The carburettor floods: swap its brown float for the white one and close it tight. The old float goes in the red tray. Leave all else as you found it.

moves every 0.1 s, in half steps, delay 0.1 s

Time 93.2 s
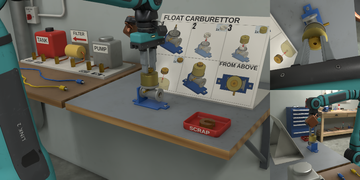C520 R510585507500600500410499457024

R498498498500638500500
R498498498500638500500
R498498498498638500500
R498498498498638500500
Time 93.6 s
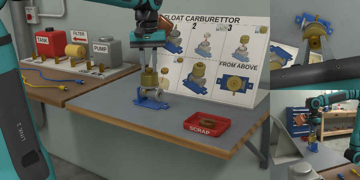C520 R510585507499600500404499529024

R498498498498638500500
R498498500498638500500
R498498500498638500500
R498498500498638500500
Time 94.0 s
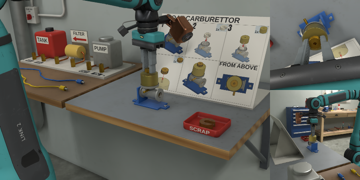C520 R510585507499600500457499590024

R498498500498638500500
R498498498498636500500
R498498500498636500500
R498498500498638500500
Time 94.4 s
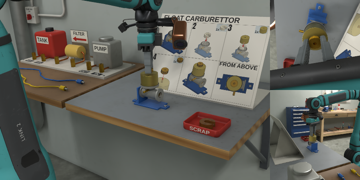C520 R510585507500600501538500592024

R498498500498638500500
R498498500500638500500
R498498500500638500500
R498498500500638500500
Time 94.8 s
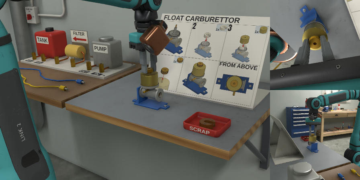C520 R510585507500600500594500534024

R498498500502630500500
R498498500502592500500
hold
hold
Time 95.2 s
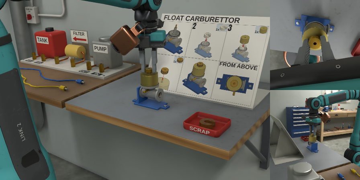C520 R510585507500600500593500464024

hold
hold
R498498500500454500510
R498498500500408502500
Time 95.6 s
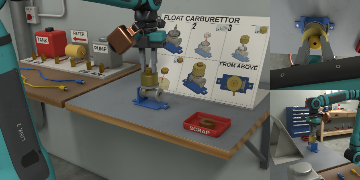C520 R510585507500600500593500464025

R498498500500370502500
R500498498502362500500
R498498498502362500500
R498496498500362500500
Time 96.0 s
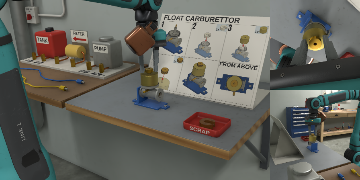C520 R510585507499600500593500536034

R498498498500362500500
R500498500500362498500
R498498498502362498500
R498496498502362498500
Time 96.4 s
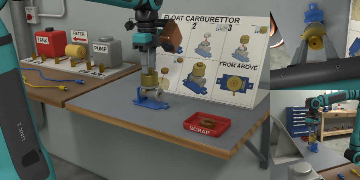C520 R510585507500600500526500597034

R498498498500362500500
R500498498500362500500
R500498500500362500500
R498498498502364500500
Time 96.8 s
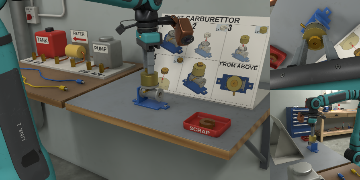C520 R510585507500600499454501589034

R498498498502364500500
R498498498502362500500
R498498498502362500500
R498498498500362500500
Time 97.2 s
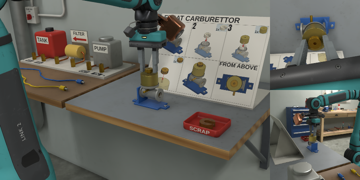C520 R510585507500600499403500526034

R498498498500362500500
R500498500500362500500
R500498500500362502500
R500498498500364502500
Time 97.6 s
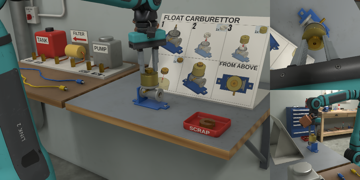C520 R510585507501600500416500446034

R500498498500364502500
R498498498500362502500
R498498500500362500500
R498498500500370500500
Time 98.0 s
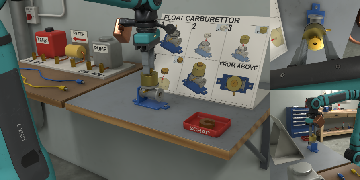C520 R510585507500600500484500401034

R500498498500410500500
R500498498500454502500
hold
R498498500500498500500
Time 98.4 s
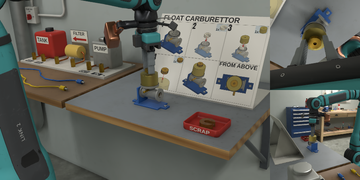C520 R510585507500600500534500406034

hold
hold
R498498498500500500486
hold
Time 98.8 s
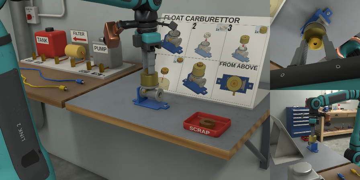C520 R510585507500600500534500406034

hold
hold
R500498500500508500500
R500498500500548500500
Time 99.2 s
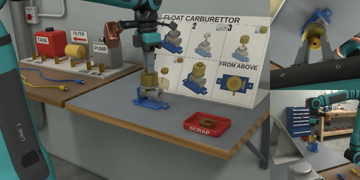C520 R510585507500600500534500406024

R500498500500592500500
R500498500500624500500
R498498498500636500500
R498498498500638498500
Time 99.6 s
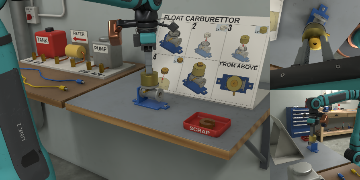C520 R510585507500600499482499402024

R498498498500640498500
R498498498500638498500
R498498498500638498500
R498498498500638498500
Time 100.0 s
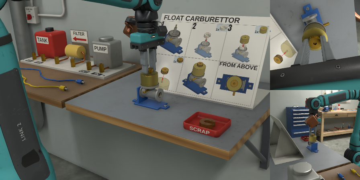C520 R510585507500600500415499448024

R498498498500638500500
R498498498500638500500
R498498498498638500500
R498498498498638500500
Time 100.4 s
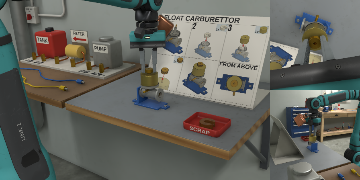C520 R510585507499600500404499529024

R498498498498638500500
R498498498498638500500
R498498498498638500500
R498498498498638500500
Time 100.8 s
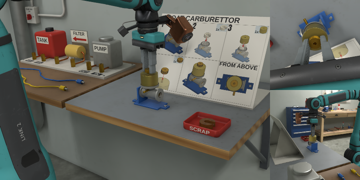C520 R510585507499600500457499590024

R498498500498636500500
R498498500498636500500
R498498500498638500500
R498498500498638500500
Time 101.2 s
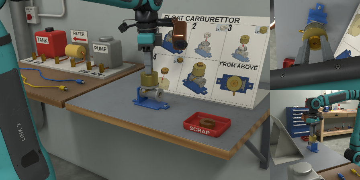C520 R510585507500600500538500593024

R498498500500638502500
R498498500500638502500
R498498500500638500500
R498498500500638500500
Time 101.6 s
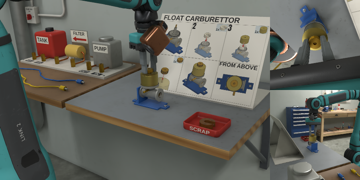C520 R510585507500600500594500534024

R498498500500630500500
R498498500502592500500
hold
hold
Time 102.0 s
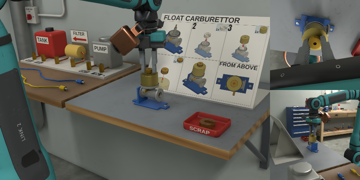C520 R510585507500600500594500466024

hold
hold
R498498500500454500510
R498498500500408502500
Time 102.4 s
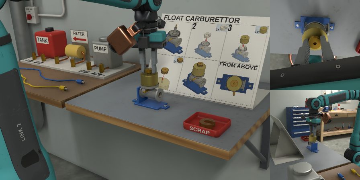C520 R510585507500600500593500464024

R498498500500370502500
R500498498500362500500
R498496498502362500500
R498496498502362500500
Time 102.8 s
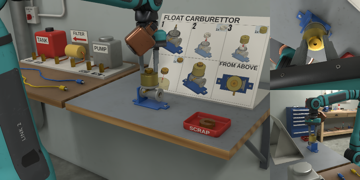C520 R510585507500600500593500536034

R498498498500362500500
R500498498500362498500
R498498500500362498500
R498498500502362500500
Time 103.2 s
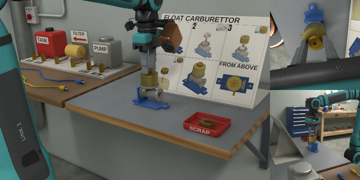C520 R510585507499600500536501593034

R498498498502362500500
R500498498502364500500
R498498498502364500500
R498498498500362500500
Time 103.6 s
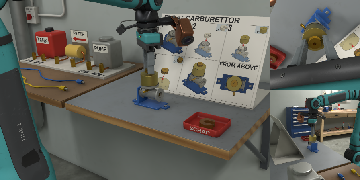C520 R510585507499600500455500589034

R498498498500362500500
R500498498502362500500
R500498500502362500500
R500498498502362500500
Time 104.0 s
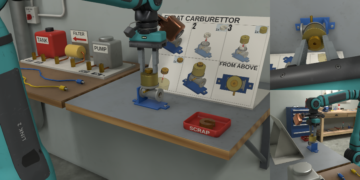C520 R510585507500600499403500526034

R498498498502362500500
R498498498502364500500
R498498498500364500500
R500498500500362500500
